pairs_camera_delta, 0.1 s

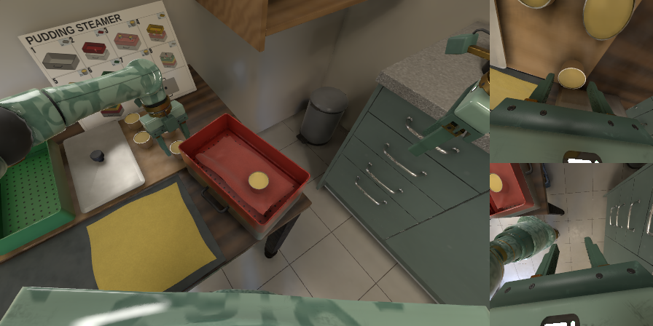R 328 -42 398, -12 44 89, 74 -56 38, 50. L -203 -54 664, 16 69 71, 74 -56 37, 63. Base. Head 2 57. Camera 1351, 0 -55 -84

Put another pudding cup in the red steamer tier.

L: position x=+0 y=+7 z=+10 rotation rx=+0.1 ry=-0.1 rz=+0.0 | base forward=+0 left=+0 turn_left=+0.0
